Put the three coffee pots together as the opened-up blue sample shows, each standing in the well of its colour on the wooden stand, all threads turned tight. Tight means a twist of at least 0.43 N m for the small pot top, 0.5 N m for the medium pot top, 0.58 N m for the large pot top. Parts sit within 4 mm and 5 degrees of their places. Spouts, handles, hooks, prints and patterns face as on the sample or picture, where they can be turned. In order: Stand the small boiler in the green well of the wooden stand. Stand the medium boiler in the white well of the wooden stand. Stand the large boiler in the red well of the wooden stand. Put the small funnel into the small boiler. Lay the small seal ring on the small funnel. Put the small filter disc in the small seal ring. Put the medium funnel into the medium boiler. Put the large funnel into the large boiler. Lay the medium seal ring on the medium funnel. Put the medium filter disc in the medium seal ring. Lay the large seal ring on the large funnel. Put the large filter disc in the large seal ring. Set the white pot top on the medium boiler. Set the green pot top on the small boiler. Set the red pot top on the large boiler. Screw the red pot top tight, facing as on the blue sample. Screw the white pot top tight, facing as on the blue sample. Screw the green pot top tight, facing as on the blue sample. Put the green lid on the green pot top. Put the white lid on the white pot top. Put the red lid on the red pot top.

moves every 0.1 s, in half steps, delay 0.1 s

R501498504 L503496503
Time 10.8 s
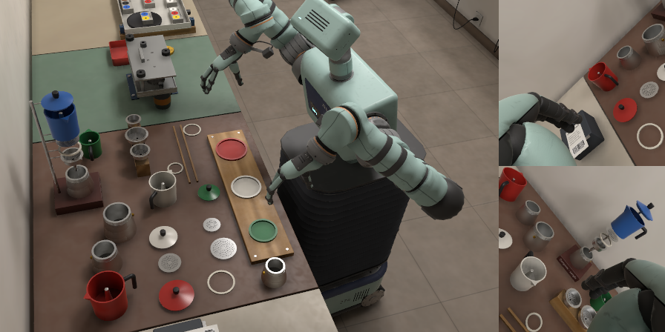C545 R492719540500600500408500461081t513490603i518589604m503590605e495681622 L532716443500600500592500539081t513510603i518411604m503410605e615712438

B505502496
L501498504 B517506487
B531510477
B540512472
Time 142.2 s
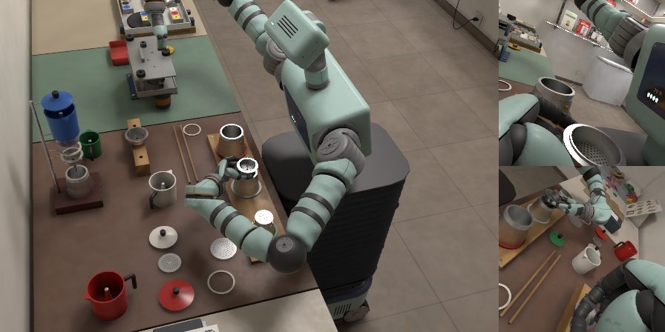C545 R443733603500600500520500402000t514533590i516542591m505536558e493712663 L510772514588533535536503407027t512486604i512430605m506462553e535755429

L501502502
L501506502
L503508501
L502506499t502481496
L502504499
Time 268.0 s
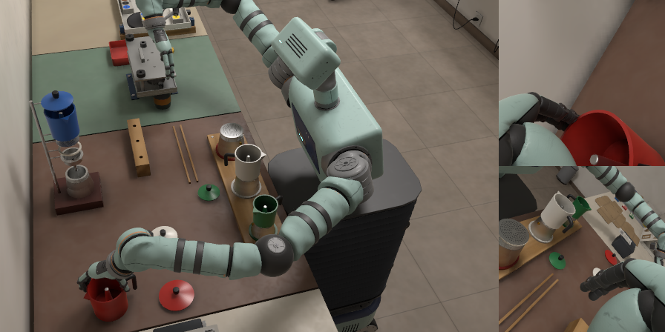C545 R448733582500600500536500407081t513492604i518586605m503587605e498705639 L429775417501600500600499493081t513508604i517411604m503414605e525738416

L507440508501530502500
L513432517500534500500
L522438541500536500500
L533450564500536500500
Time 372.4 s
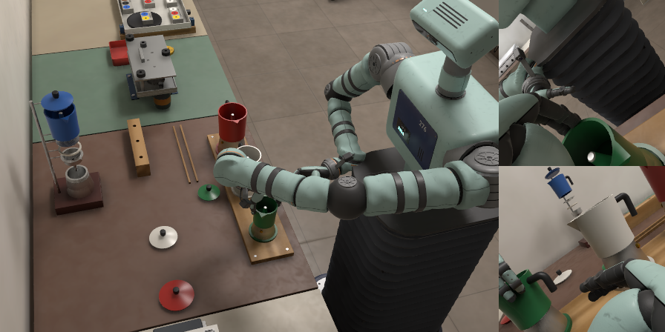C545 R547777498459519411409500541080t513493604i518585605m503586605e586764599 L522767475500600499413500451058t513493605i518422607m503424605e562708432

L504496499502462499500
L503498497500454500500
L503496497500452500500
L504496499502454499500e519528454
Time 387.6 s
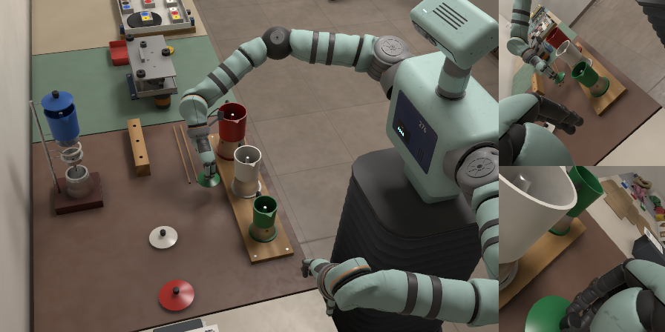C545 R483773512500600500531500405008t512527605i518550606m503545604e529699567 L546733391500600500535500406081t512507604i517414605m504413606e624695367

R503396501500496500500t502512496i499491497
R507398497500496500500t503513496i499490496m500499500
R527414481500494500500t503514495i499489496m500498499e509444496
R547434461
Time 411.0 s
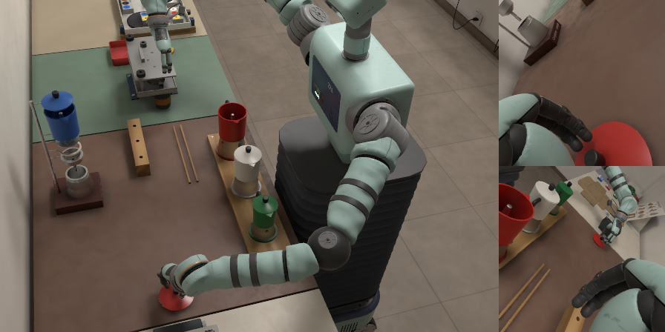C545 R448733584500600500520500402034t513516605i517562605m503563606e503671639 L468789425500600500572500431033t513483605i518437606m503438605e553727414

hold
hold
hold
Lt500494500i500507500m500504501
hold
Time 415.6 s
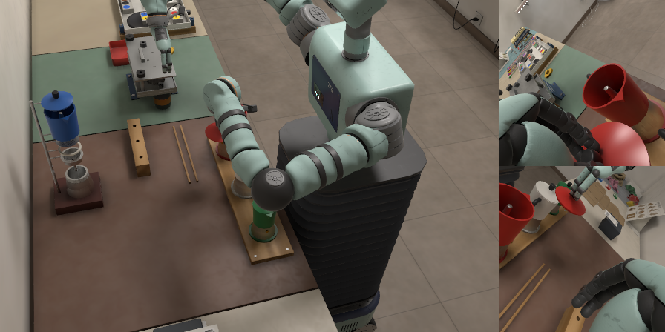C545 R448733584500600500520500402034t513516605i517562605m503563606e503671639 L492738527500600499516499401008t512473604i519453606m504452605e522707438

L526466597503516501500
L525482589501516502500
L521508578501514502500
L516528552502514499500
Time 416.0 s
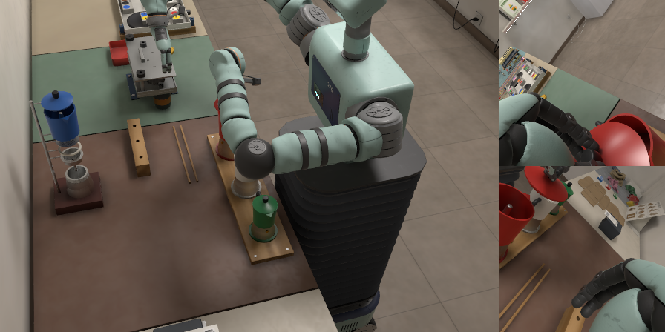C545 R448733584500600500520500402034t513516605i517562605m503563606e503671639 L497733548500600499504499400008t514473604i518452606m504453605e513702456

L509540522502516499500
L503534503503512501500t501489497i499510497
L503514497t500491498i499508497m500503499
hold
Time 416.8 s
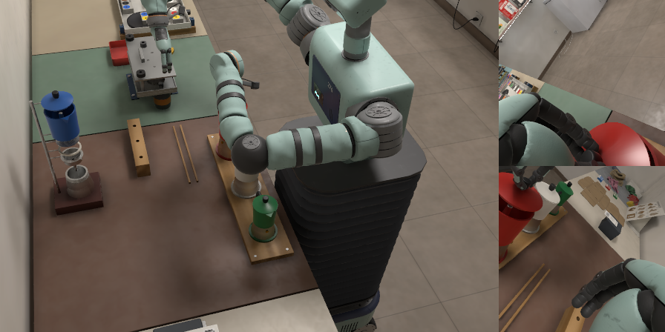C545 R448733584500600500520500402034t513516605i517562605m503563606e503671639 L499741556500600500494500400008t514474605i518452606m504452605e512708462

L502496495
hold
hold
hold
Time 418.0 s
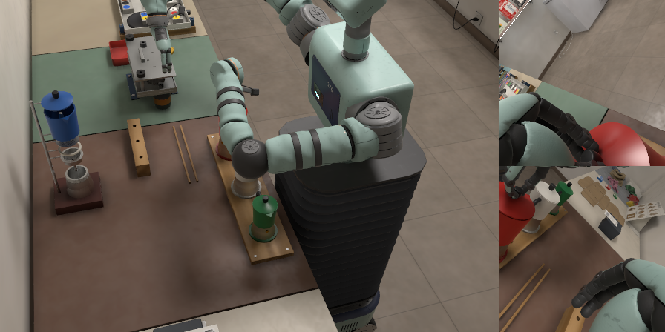C545 R448733584500600500520500402034t513516605i517562605m503563606e503671639 L500747557500600501494501400009t514473604i518452606m504452605e512712462

hold
hold
Lt501493498i500506498
L502496499t500497500i500502500m500501500
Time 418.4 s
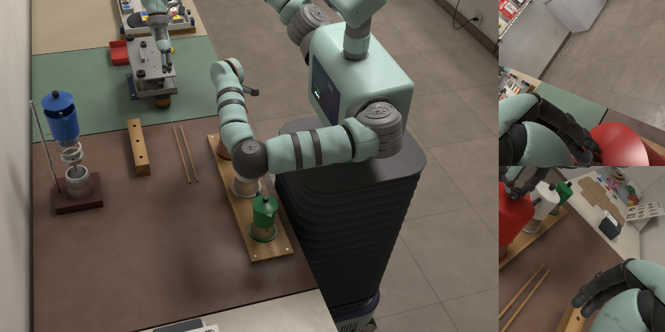C545 R448733584500600500520500402034t513516605i517562605m503563606e503671639 L500747557500600501494501400009t512473604i518453606m504452605e512712462

L502494499t500501500i500499500m500499500
Lt500501500i499499500m500498500
L504494499t500502500i500498500m500498500
L503492497t500502500i500497500m500497500
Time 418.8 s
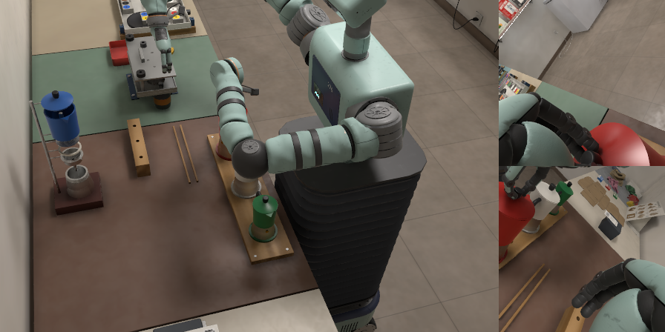C545 R448733584500600500520500402034t513516605i517562605m503563606e503671639 L500747557500600501494501400012t512475605i518451606m504451605e512711463

L503486497t500505500i500493500m500494500
L504478499t500509500i500487500m500489500
L502466499t501507499i500489499
L502456499
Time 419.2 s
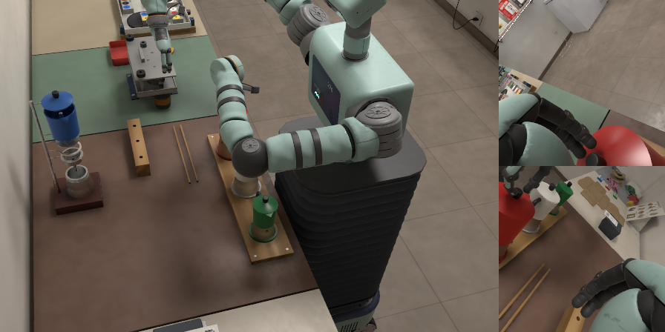C545 R448733584500600500520500402034t513516605i517562605m503563606e503671639 L500744556500600501494501400023t512480605i518444606m504444605e512710462

L502444493t500501500
L498434484m500499500
L489436459
L477442434
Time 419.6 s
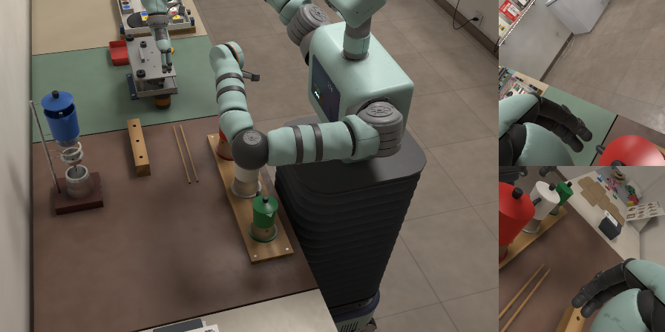C545 R448733584500600500520500402034t513516605i517562605m503563606e503671639 L499733555500600501494501400034t513484604i518438605m504438605e512703462

L473456423
L473472425
L478482438
L485484454
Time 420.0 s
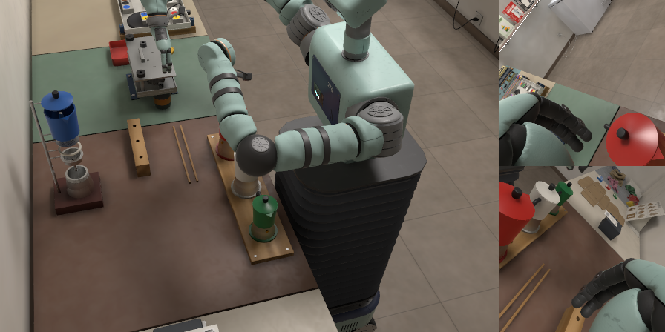C545 R448733584500600500520500402034t513516605i517562605m503563606e503671639 L493723540500600502494502400034t512484605i518437605m504438605e515698451

L495490476
hold
hold
hold
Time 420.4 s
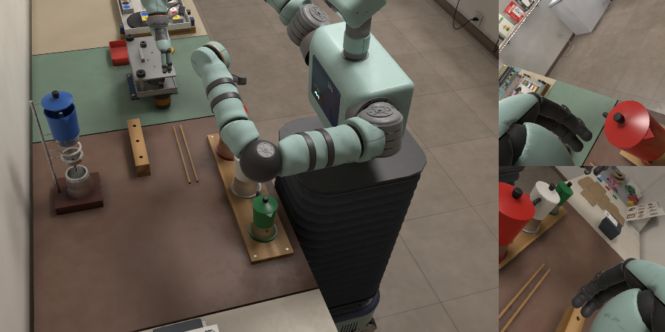C545 R448733584500600500520500402034t513516605i517562605m503563606e503671639 L490722534500600501494501400034t512484605i518437605m504438605e517697447

L505498479500502500500t500502500i500498500m500497500
L508498459t500508500i500492500m500491500
L512498442500502500500t500513500i500487500m500486500
L515496428498502501500t500517500i500483500m500483500
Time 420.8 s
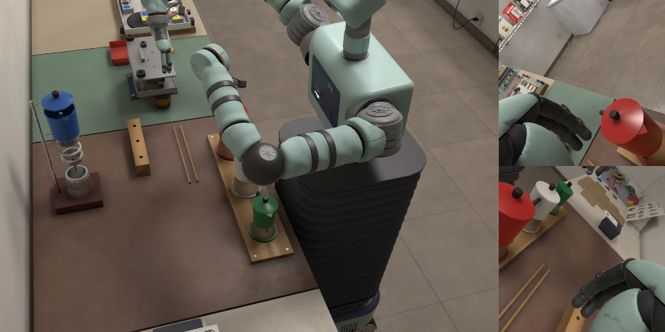C545 R448733584500600500520500402034t513516605i517562605m503563606e503671639 L491722529500600501493501400038t512486605i518435605m503435605e518698443

L517496416498502501500t500516500i500487501m500485500
L518496407500504500500i500491500
L517498404
L518498401499502498500
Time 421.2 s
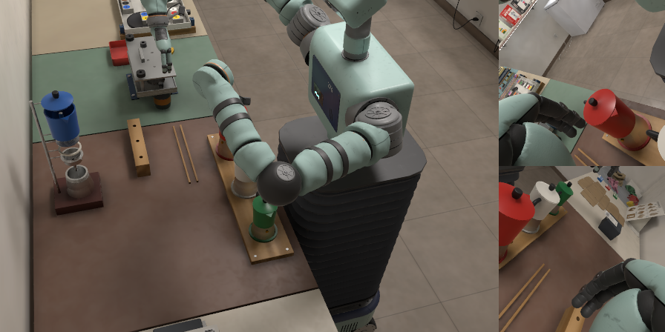C545 R448733584500600500520500402034t513516605i517562605m503563606e503671639 L494722511500600501491501400075t512505605i518417606m503417606e527698430

L518498401497502499500
L518498401497504499500
L518496401
L518496401
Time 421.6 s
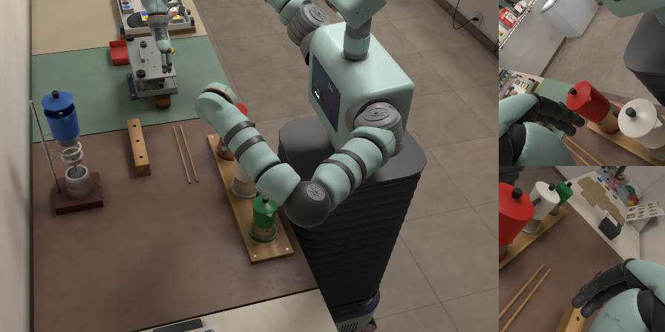C545 R448733584500600500520500402034t513516605i517562605m503563606e503671639 L497722490500600501489501401078t512506605i518416605m503415605e541698417

L516498402500502500500
L517498404500504500500
L516498413
L514498424497502499500
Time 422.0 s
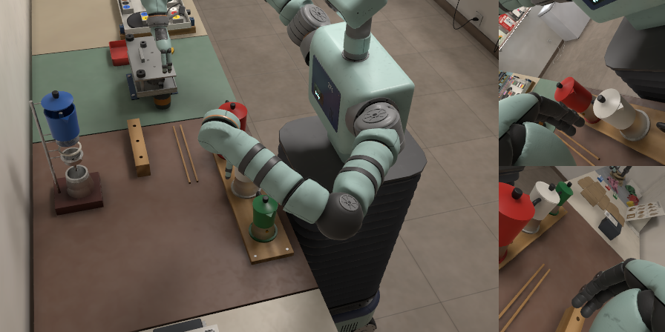C545 R448733584500600500520500402034t513516605i517562605m503563606e503671639 L500722468500600501487501401078t512506605i518416605m503415605e555696409

L511496440497502499500
L508496454498502501500
L505498474498502501500
hold
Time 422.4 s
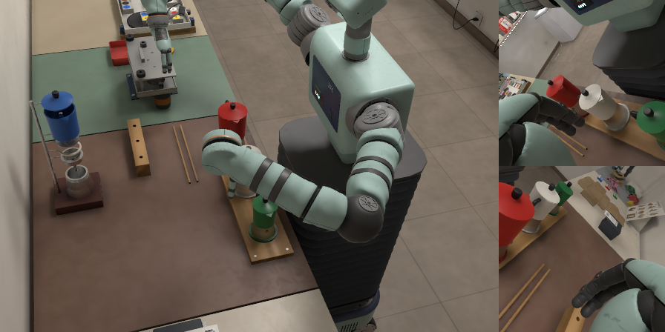C545 R448733584500600500520500402034t513516605i517562605m503563606e503671639 L502722454499600501486501401078t512506605i518416605m503415605e562693406

hold
hold
hold
hold
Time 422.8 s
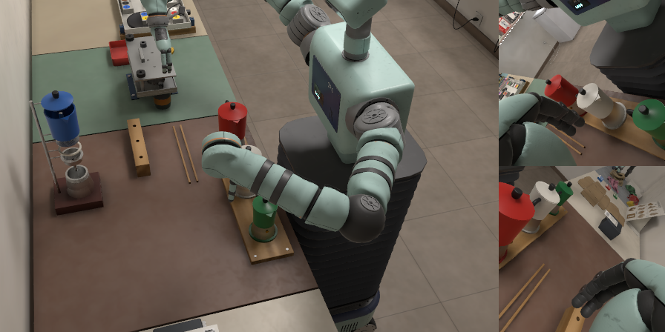C545 R448733584500600500520500402034t513516605i517562605m503563606e503671639 L502722453500600500485500401078t512506605i518416605m503415605e562693406

L503498503
L501498504
hold
hold
hold
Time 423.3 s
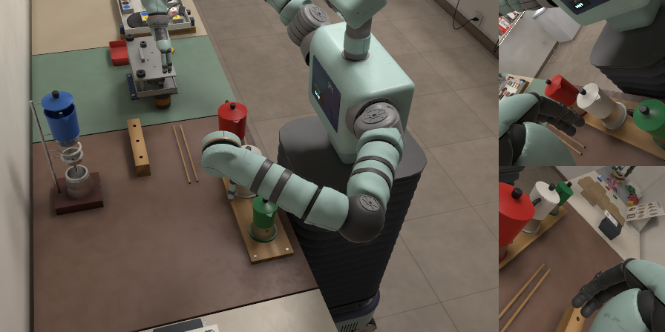C545 R448733584500600500520500402034t513516605i517562605m503563606e503671639 L502722453500600500485500401078t512506605i518416605m503415605e562693406

hold
hold
hold
hold
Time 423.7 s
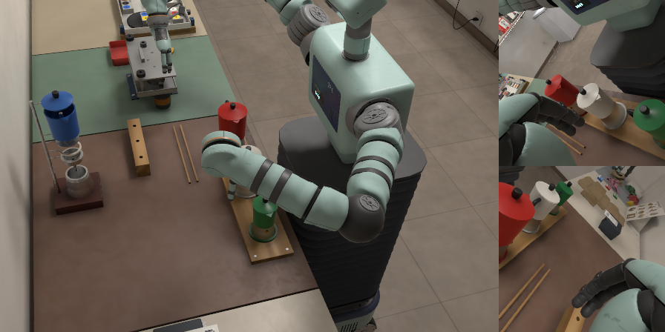C545 R448733584500600500520500402034t513516605i517562605m503563606e503671639 L502722453500600500485500401078t512506605i518416605m503415605e562693406

hold
hold
hold
hold
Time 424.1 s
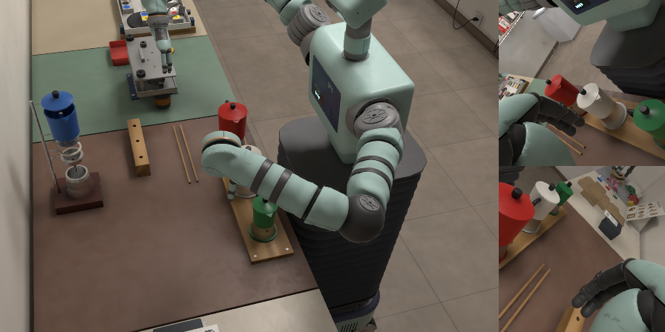C545 R448733584500600500520500402034t513516605i517562605m503563606e503671639 L502722453500600500485500401078t512506605i518416605m503415605e562693406

done
